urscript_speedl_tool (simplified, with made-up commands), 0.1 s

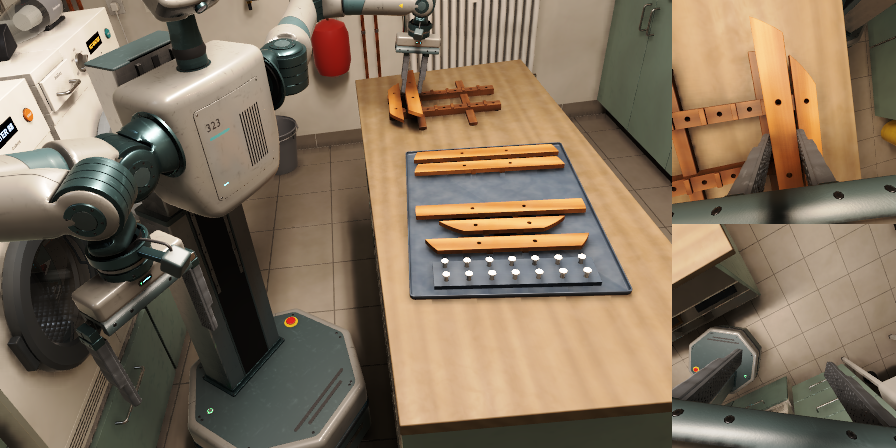R -289 548 463, 0 100 0, -56 0 -83, 128. L 153 714 1604, -16 99 -1, -99 -16 3, 39. Base. Camera 791, -7 60 79, 99 12 0

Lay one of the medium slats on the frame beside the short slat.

right: speedl(in_tool([0.000, 0.000, 0.000, 0.00, 0.00, 0.00]), a=5)
right: rq_move(0)
left: speedl(in_tool([-0.004, -0.002, 0.008, 0.00, 0.00, 0.00]), a=5)
left: rq_move(205)
set_base([0.000, 0.000, 0.00])
